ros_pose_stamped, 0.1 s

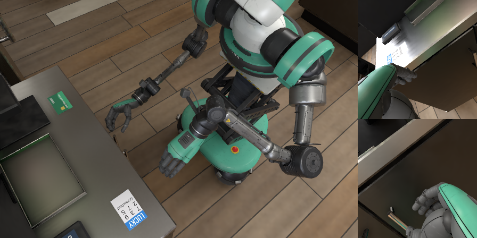R 621 -125 717, 67 67 -32, 70 -71 1, 31, tips 15 24 124, 21 70 125, 4 69 125, -12 70 122, -27 72 109. L 556 162 878, 0 0 -100, -100 0 0, 96, tips 15 12 123, 21 -106 124, 4 -106 125, -12 -107 122, -28 -104 102. Camera 792 403 1654, -36 -38 -85, -78 62 5
right_pose: {position: {x: 0.6215, y: -0.1249, z: 0.7168}, orientation: {x: -0.749, y: -0.312, z: -0.542, w: 0.220}}
right_gripper: {position: 0.0309}
right_thumb: {thumb_x: 0.0149, thumb_y: 0.0237, thumb_z: 0.1245}
right_index: {index_x: 0.0209, index_y: 0.0699, index_z: 0.1252}
right_middle: {middle_x: 0.0041, middle_y: 0.0694, middle_z: 0.1254}
right_ring: {ring_x: -0.0124, ring_y: 0.0702, ring_z: 0.1217}
right_little: {little_x: -0.0274, little_y: 0.0724, little_z: 0.1092}
left_pose: {position: {x: 0.5557, y: 0.1620, z: 0.8781}, orientation: {x: 0.707, y: -0.707, z: 0.000, w: 0.000}}
left_gripper: {position: 0.0960}
left_thumb: {thumb_x: 0.0151, thumb_y: 0.0120, thumb_z: 0.1231}
left_index: {index_x: 0.0211, index_y: -0.1057, index_z: 0.1242}
left_middle: {middle_x: 0.0040, middle_y: -0.1062, middle_z: 0.1253}
left_ring: {ring_x: -0.0125, ring_y: -0.1069, ring_z: 0.1215}
left_little: {little_x: -0.0281, little_y: -0.1044, little_z: 0.1022}

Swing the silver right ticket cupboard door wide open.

right_pose: {position: {x: 0.6263, y: -0.1192, z: 0.7134}, orientation: {x: -0.749, y: -0.312, z: -0.542, w: 0.220}}
right_thumb: {thumb_x: 0.0150, thumb_y: 0.0238, thumb_z: 0.1245}
right_index: {index_x: 0.0209, index_y: 0.0692, index_z: 0.1257}
right_middle: {middle_x: 0.0041, middle_y: 0.0689, middle_z: 0.1249}
right_little: {little_x: -0.0274, little_y: 0.0723, little_z: 0.1092}
left_pose: {position: {x: 0.5557, y: 0.1620, z: 0.8779}, orientation: {x: 0.707, y: -0.707, z: 0.000, w: 0.000}}
